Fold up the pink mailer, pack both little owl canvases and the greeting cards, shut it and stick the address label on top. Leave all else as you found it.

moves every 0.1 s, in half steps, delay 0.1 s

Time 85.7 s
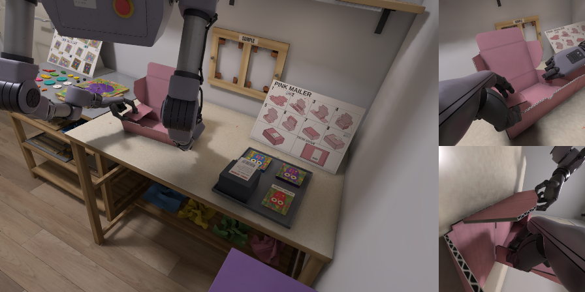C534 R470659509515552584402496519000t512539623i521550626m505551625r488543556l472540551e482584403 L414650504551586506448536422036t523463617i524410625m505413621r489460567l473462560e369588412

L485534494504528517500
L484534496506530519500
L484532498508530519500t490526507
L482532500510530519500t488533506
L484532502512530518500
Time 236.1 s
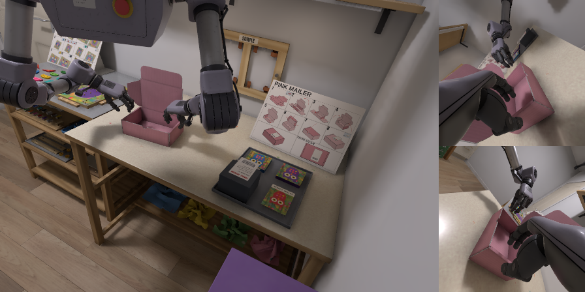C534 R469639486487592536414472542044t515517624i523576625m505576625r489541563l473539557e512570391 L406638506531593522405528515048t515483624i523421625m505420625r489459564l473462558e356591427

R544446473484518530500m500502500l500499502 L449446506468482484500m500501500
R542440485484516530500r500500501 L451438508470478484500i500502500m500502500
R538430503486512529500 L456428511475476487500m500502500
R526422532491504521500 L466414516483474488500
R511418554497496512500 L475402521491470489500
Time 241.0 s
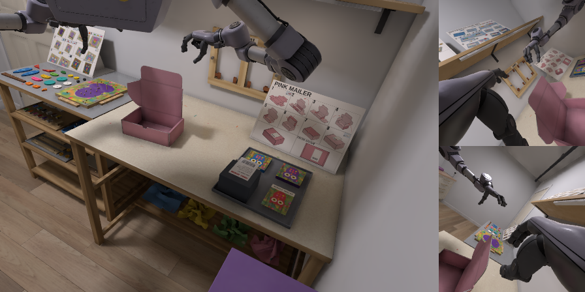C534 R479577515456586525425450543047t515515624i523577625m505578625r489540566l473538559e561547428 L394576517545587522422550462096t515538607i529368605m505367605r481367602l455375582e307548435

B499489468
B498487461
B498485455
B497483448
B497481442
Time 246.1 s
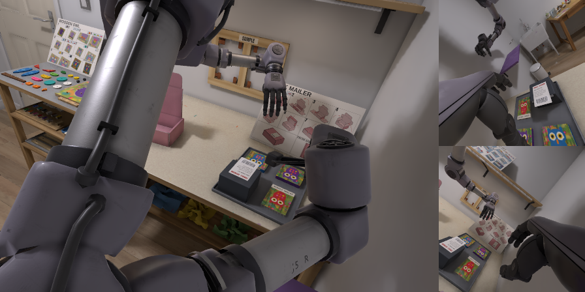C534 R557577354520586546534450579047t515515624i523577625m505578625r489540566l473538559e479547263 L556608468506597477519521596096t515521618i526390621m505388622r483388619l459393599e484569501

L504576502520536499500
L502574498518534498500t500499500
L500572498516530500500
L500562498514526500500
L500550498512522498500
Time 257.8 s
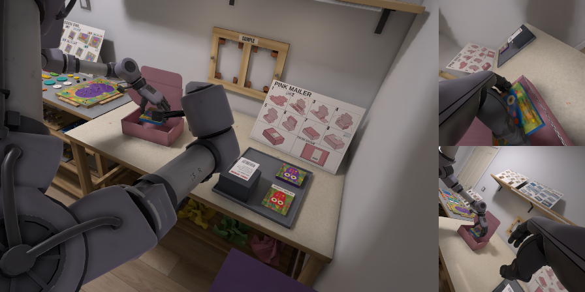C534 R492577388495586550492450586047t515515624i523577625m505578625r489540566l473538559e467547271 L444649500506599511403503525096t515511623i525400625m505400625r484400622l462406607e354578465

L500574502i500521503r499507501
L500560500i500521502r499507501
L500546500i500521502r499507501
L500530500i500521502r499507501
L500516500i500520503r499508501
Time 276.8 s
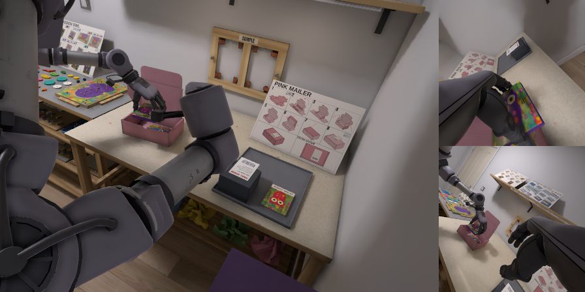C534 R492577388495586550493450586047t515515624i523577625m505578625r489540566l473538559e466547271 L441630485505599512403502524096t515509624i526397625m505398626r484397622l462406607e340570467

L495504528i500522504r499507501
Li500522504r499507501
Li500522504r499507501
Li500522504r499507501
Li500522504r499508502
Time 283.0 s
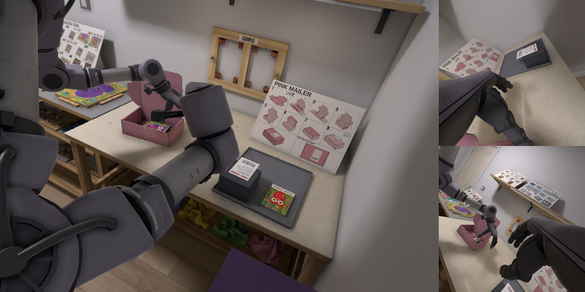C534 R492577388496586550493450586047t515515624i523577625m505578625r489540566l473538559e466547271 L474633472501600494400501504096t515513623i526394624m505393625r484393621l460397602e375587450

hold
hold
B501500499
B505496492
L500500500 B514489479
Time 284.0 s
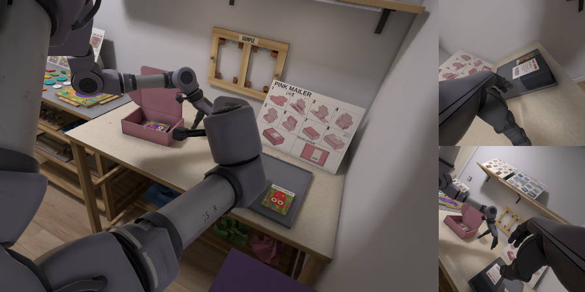C534 R514577367505586550510450586047t515515624i523577625m505578625r489540566l473538559e466547258 L513633453500600494403502523096t515513623i526394624m505393625r484393621l460397602e411587450

B550459424
B548460426
B544463433
B539469441
B531476453
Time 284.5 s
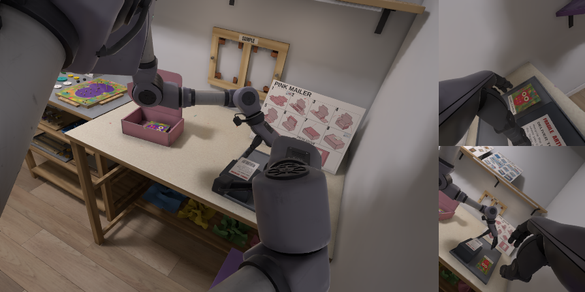C534 R539576331518586547532450580047t515515624i523577625m505578625r489540566l473538559e464547240 L561633415499600494412502548096t515513623i526394624m505393625r484393621l460397602e459587441

B523483465
B512491482
hold
hold
hold
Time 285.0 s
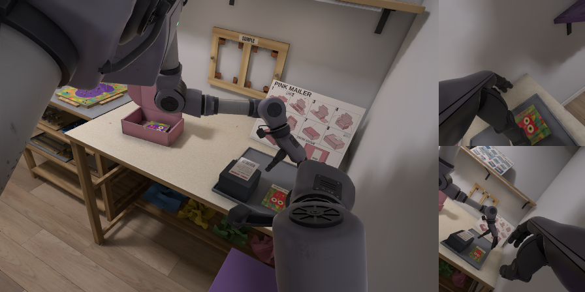C534 R542577325521586546536450579047t515515624i523577625m505578625r489540566l473538559e462547236 L568633407498600494415501552096t515513623i526394624m505393625r484393621l460397602e471587436

hold
hold
hold
L500522500500498500500
L502546498500496500500
L500572498500494500500
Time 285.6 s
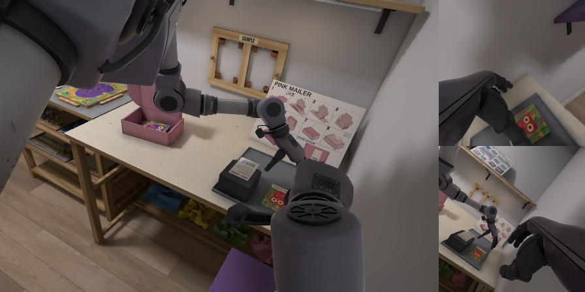C534 R542577325521586546536450579047t515515624i523577625m505578625r489540566l473538559e462547236 L568638407498600494414502551096t515513623i526394624m505393625r484393621l460397602e470587435

L502584498500494500500
L500592500500494500500
L502586498
L502570500
L500558500
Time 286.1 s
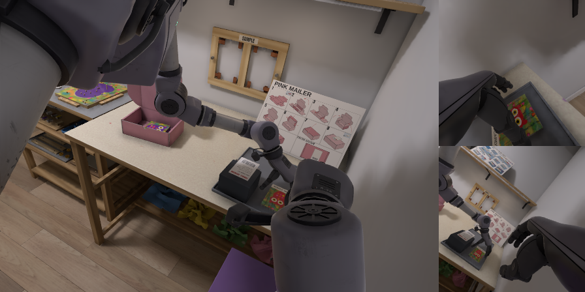C534 R542577325521586546536450579047t515515624i523577625m505578625r489540566l473538559e462547236 L568657407498600493412501548096t515513623i526394624m505393625r484393621l460397602e474587431

L500540500
L500526500
hold
hold
L498504502m500499500
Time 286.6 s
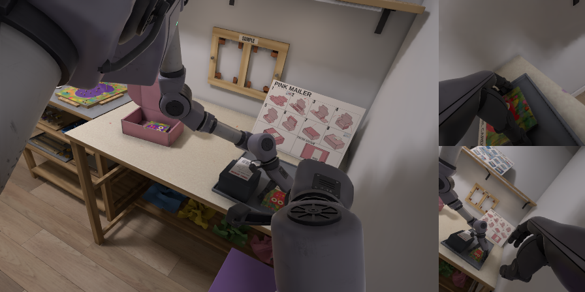C534 R542577325521586546536450579047t515515624i523577625m505578625r489540566l473538559e462547236 L568665407499600493412502548096t515513623i526394624m505393624r484393621l460397602e476587430

hold
Lt500495502i500501501m500500501r500501501
Lt500491502i500504501m500504501r500505501l501502502
Lt500488501i499508501m500507501r501508500l501505503
Li499509500m500511500r501510500l502507504
Li499507499m500511501r501510500l501506503
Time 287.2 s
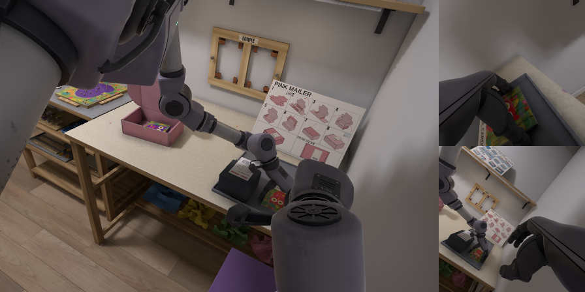C534 R542577325521586546536450579047t515515624i523577625m505578625r489540566l473538559e462547236 L569665407499600493412502548092t515506624i525402627m505396625r484400622l461400604e476587430

Lt500499501i501494499m500512501r500505500l501505502
Lt500490502i500499501m500502501r500501500
Lt501474501i499509502m500505501r500503500
Lt501459498i499520502m500509500r500505501
Lt502456496i499518501m500512500r500507501
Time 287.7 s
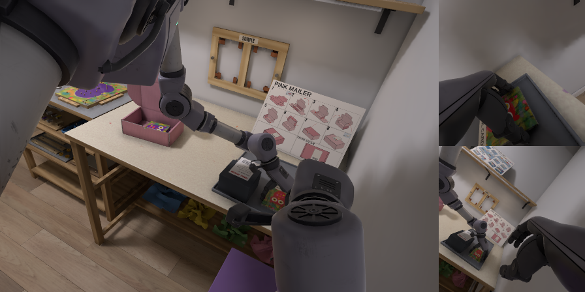C534 R542577325521586546536450579047t515515624i523577625m505578625r489540566l473538559e462547236 L569664407499600494412502548086t515503624i525403627m505402625r485403621l462407607e476587430

Li499517501
Lt503459496i499518501
hold
hold
L496486500
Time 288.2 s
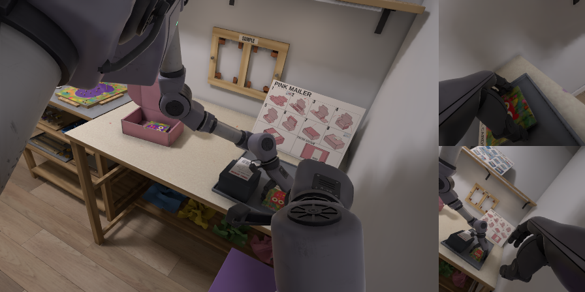C534 R542577325521586546536450579047t515515624i523577625m505578625r489540566l473538559e462547236 L569664407499600494412502548083t515500625i525403626m505402625r485402622l462407607e476587430

L496462500
L500432500
L502412500
L500406500
L500408500
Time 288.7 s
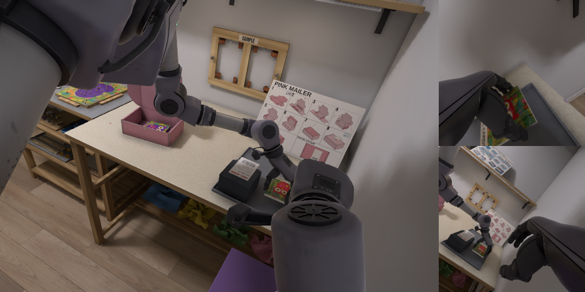C534 R542577325521586546536450579047t515515624i523577625m505578625r489540566l473538559e462547236 L568644407499600494412502548083t515500625i525402626m505402625r485402622l462407607e471587433

L500418502
L500436500
L500464500
hold
L500500500
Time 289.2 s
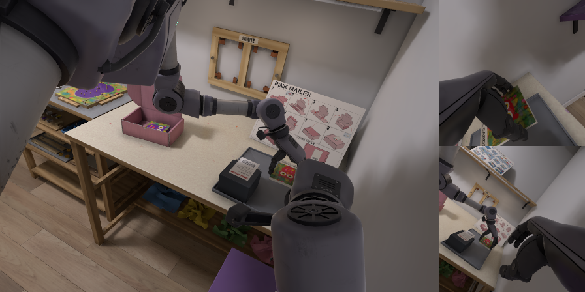C534 R542577325521586546536450579047t515515624i523577625m505578625r489540566l473538559e462547236 L568633407498600494412502548083t515500625i525402626m505402625r485402622l462407607e470587435

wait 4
L500500502
hold
hold
hold
B499501501
B494504508
B486510521
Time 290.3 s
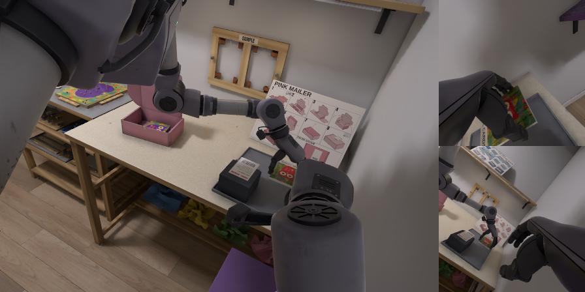C534 R542577325521586546536450579047t515515624i523577625m505578625r489540566l473538559e462547237 L568633408499600494412502548083t515500625i525402626m505402625r485402622l462407607e469587436

L496500501 B476516536
B466522549
B458527561
B453531569
B450532573
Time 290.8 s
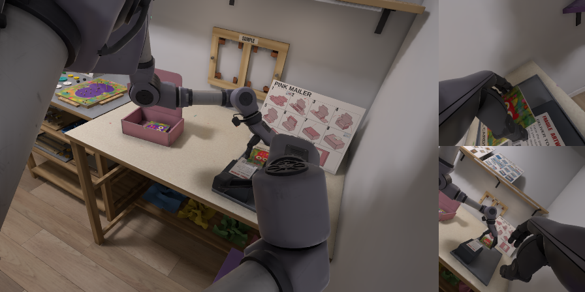C534 R530577348513586549522450583047t515515624i523577625m505578625r489540566l473538559e467547249 L542633433499600493405502533083t515500625i525402626m505402625r485402622l462407607e436587446

B448533575
B448532574
B452530570
B459526561
B466522551
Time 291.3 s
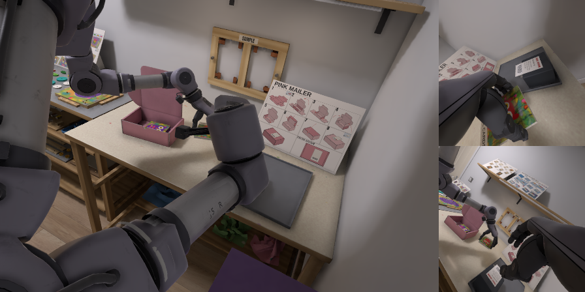C534 R503577380499586550500450586047t515515624i523577625m505578625r489540566l473538559e468547267 L492633465501600493400502507083t515500625i525402626m505402625r485402622l462407607e388587450

B475517537
B485510523
B495503508
hold
hold
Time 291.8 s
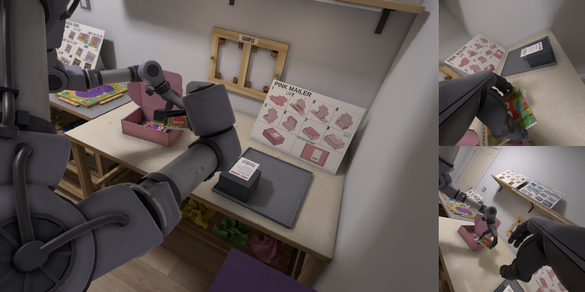C534 R492577389495586550491450586047t515515624i523577625m505578625r489540566l473538559e468547272 L473633473502600494400502497083t515500625i525402626m505402625r485402622l462407607e374587448

hold
hold
hold
L481498510502506500500
L461496519504510500500
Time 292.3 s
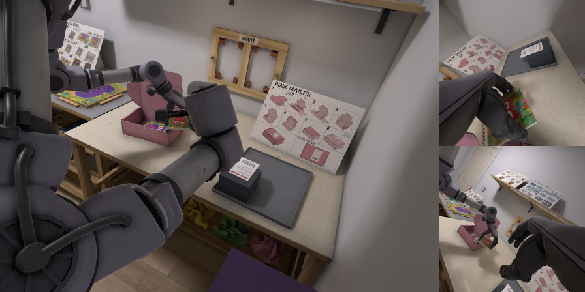C534 R493577389495586550492450586047t515515624i523577625m505578625r489540566l473538559e468547272 L471633474502600495400502500083t515500625i525402626m505402625r485402622l462407607e373586449

L437494532506516499500
L427492537506520499500
L414494544506524499500
L416494544506524499500
L422494541508522499500
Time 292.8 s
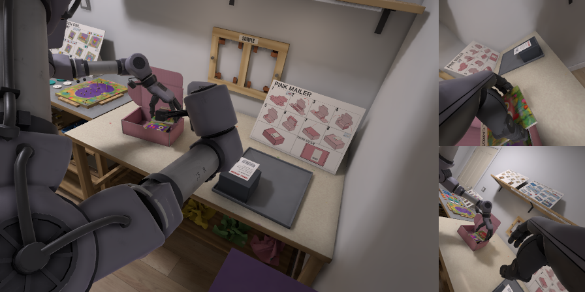C534 R493577389495586550492450586047t515515624i523577625m505578625r489540566l473538559e468547272 L453632483502600499401502517083t515500625i525402626m505402625r485402622l462407607e355579462

L429494535506520499500
L444496527504516500500
L457496523504512500500
L476498513
hold
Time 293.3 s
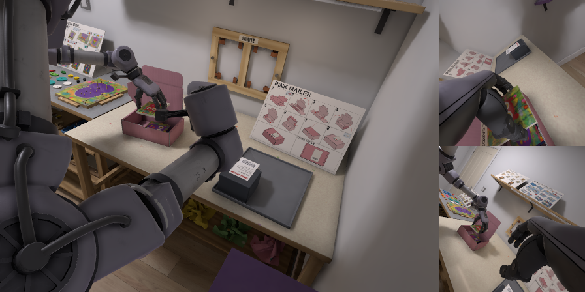C534 R492577389495586550492450586047t515515624i523577625m505578625r489540566l473538559e468547272 L440630490503600503405502530083t515500625i525402626m505402625r485402622l462407607e344571470

L500500500
hold
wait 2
L502500498t503462497i499519502m499512501
hold
hold
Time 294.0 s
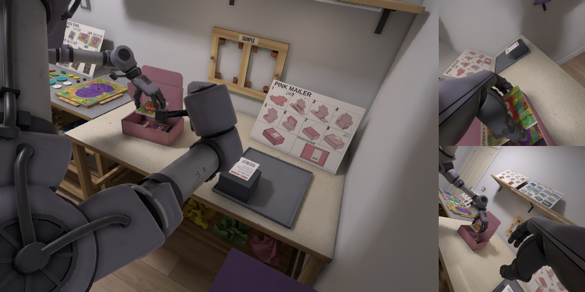C534 R493577389495586550492450586047t515515624i523577625m505578625r489540566l473538559e468547272 L440630490503600503404502529083t515500625i525402626m505402625r485402622l462407607e344571470

hold
L505516511
L509534521
L514554530
L514568534
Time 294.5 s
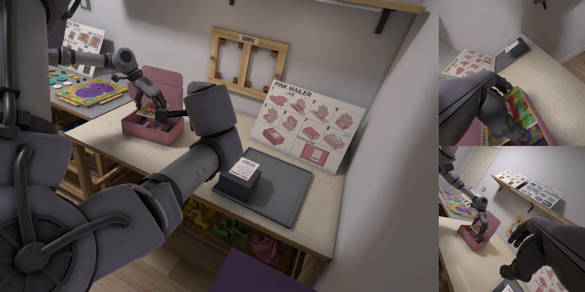C534 R493577389495586550492450586047t515515624i523577625m505578625r489540566l473538559e468547272 L441635493503600503404502529083t516500625i525402626m505402625r485402622l462407607e348574469

L511576528
L506574517
L501562506
L500552502
L502534500
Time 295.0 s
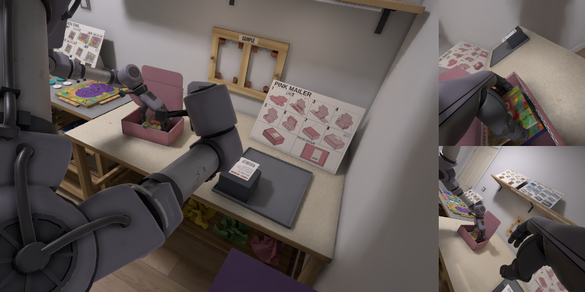C534 R493577389495586550492450586047t515515624i523577625m505578625r489540566l473538559e468547272 L443654498503600503404502530083t516500625i525402626m505402625r485402622l462407607e359579465

L500520500
L500508502
Lt501462497i499519502m499512500
hold
hold
Lt500480500i500510501m500506500r500504500
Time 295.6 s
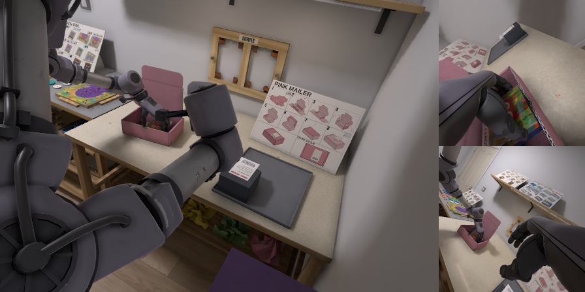C534 R493577389495586550492450586047t515515624i523577625m505578625r489540566l473538559e468547272 L443657498503600503404502529083t515500625i525402626m505402626r485402622l462407607e360580464

Lt501500500i500500501m500500501r500501500
Lt500501500i500499500m500499500r500499500l500499500
hold
Lt500499501i500501500m500499500r500499500l500499500
Lt500499501i500499500r500498500l500499499
Lt500502500i501494498m500495500r500495500l499496498
Lt500507499i501490496m500494500r499494500l499495497
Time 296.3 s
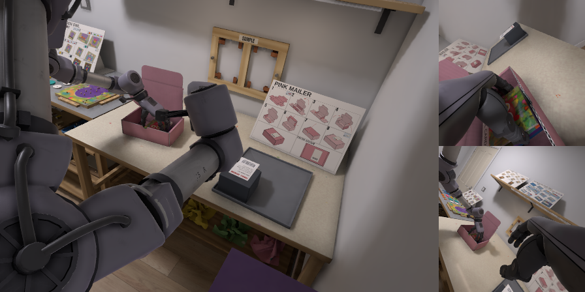C534 R493577389495586550492450586047t515515624i523577625m505578625r489540566l473538559e468547272 L443657498503600503404502529091t515505624i525400626m505399626r484399622l462406607e360580464

Lt500508498i501489495l499493497
Li501491496l499493497
Lt500501499i500496498m500500499r500499500
Lt500499500i500499499
Li500501500
